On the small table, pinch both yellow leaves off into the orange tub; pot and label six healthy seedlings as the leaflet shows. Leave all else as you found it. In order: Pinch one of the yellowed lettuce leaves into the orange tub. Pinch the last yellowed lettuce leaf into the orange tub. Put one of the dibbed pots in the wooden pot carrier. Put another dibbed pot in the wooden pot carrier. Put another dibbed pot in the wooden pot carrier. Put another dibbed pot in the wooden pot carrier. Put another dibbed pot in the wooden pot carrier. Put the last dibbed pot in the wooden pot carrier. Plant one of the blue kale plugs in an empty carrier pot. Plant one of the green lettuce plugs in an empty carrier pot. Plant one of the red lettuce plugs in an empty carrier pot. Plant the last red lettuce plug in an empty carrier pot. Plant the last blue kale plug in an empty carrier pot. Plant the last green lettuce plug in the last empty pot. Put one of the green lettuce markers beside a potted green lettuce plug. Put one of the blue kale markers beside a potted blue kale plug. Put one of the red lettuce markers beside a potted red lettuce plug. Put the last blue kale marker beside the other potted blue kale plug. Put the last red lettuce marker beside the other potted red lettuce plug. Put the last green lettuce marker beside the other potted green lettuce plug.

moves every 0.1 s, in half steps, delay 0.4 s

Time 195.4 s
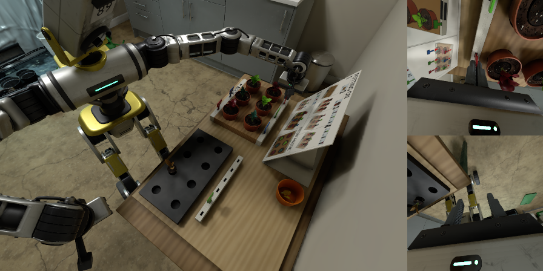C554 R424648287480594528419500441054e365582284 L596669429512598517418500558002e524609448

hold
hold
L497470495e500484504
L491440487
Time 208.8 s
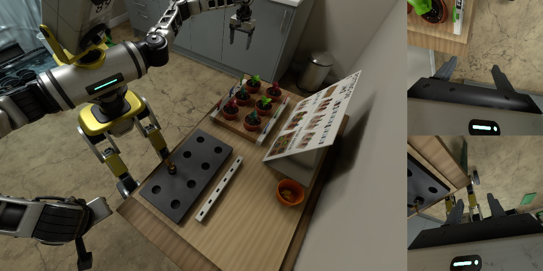C554 R424648287480594528419500441054e365581283 L542640492500600499418501558080e471599496

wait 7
L498500501
hold
hold
hold
hold
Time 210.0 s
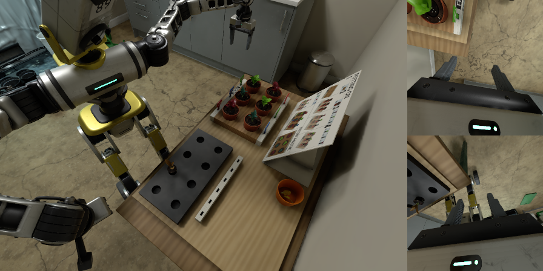C554 R424648287480594528419500441054e365581283 L542640492500600499418500557080e471599496

done
